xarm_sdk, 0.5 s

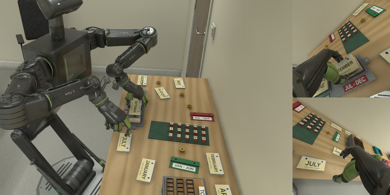R 418 -196 146, -1 1 -100, 100 0 -1, 72, tips 15 3 125, 24 90 126, 7 90 125, -10 40 66, -22 39 59. L 378 80 73, -2 2 -100, -95 -33 1, 51, tips 15 -13 124, 24 -79 125, 6 -80 125, -10 -42 56, -22 -42 51. Base. Camera 830 -966 880, -30 78 -55, 93 37 3
right.set_servo_cartesian([417.7, -196.0, 146.0, -179.5, -0.5, 90.2])
right.set_gripper_position(641)
right.move_thumb(15.2, 2.9, 124.6)
right.move_index(23.9, 90.2, 125.7)
right.move_middle(6.9, 90.3, 125.0)
right.move_ring(-9.9, 40.2, 65.8)
right.move_little(-21.6, 39.1, 59.4)
left.set_servo_cartesian([378.3, 80.4, 73.3, 179.6, 1.5, -71.0])
left.set_gripper_position(453)
left.move_thumb(14.8, -13.3, 124.3)
left.move_index(23.8, -79.4, 125.1)
left.move_middle(6.3, -79.7, 125.3)
left.move_ring(-10.0, -42.2, 56.0)
left.move_little(-21.7, -41.7, 51.1)
base.move(0.0, 0.0, 0.0)

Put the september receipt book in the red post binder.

right.set_servo_cartesian([417.8, -196.0, 145.9, -179.5, -0.4, 90.2])
right.set_gripper_position(642)
right.move_thumb(15.2, 2.9, 124.7)
right.move_index(23.9, 91.2, 125.7)
right.move_middle(6.9, 90.4, 125.0)
right.move_ring(-9.9, 40.1, 65.3)
right.move_little(-21.5, 39.2, 59.5)
left.set_servo_cartesian([378.0, 80.4, 51.5, 179.7, 1.5, -71.0])
left.set_gripper_position(321)
left.move_thumb(15.3, -28.2, 122.3)
left.move_index(23.4, -70.8, 124.2)
left.move_middle(6.1, -72.4, 124.0)
left.move_ring(-10.5, -41.8, 56.5)
left.move_little(-21.1, -40.8, 51.8)
base.move(0.1, 0.0, 0.0)
